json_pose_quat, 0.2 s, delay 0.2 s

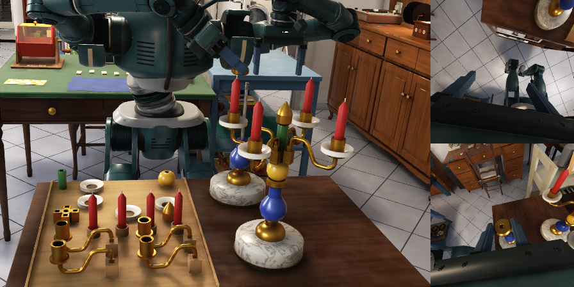R 496 110 315, -1 76 -65, 100 1 -1, 37. L 260 282 252, 0 0 -100, 0 -100 0, 110. Base. Camera 1524 -162 543, -91 21 -36, 19 98 7
{"right": {"position": [0.496, 0.110, 0.315], "rotation": [0.301, -0.641, -0.642, -0.295], "gripper": 0.037}, "left": {"position": [0.260, 0.282, 0.252], "rotation": [0.000, 1.000, 0.001, 0.000], "gripper": 0.110}, "base": [0.000, 0.000, 0.000]}

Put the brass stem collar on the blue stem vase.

{"right": {"position": [0.495, 0.129, 0.299], "rotation": [0.297, -0.641, -0.643, -0.294], "gripper": 0.027}, "left": {"position": [0.259, 0.282, 0.252]}}
